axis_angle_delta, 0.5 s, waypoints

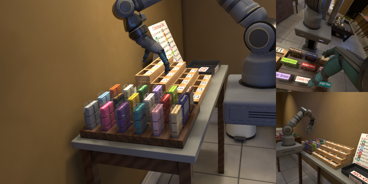R 403 99 1024, 12 -38 -92, -90 34 -26, 81, tips 13 -10 103, 18 89 104, 3 90 105. Base. Camera 119 1020 1259, 34 -88 -32, -94 -33 -10

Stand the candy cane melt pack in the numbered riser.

position: 2.0 -2.6 -3.6; rotation: 0.66 0.36 0.66 31.2; thumb: 0.0 0.2 0.1; index: 0.0 -0.2 0.1; middle: 0.0 -0.2 0.0
base: 0.0 0.0 0.0
